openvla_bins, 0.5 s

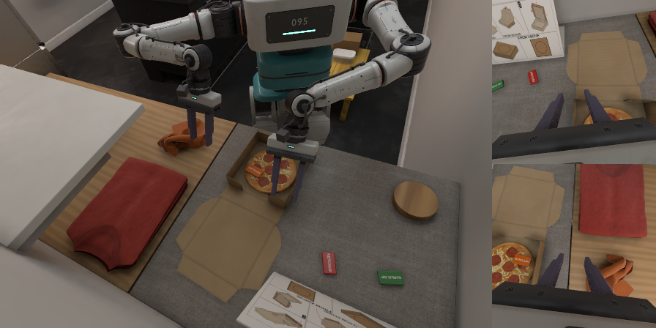R -148 -84 870, -7 79 61, -86 -36 36, 52. L 111 86 758, -8 92 39, -92 -22 31, 52. Base. Camera 770, -11 -58 -81

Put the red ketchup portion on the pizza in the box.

128 128 128 128 128 128 103 178 185 77 101 103 103 104 128 128 128
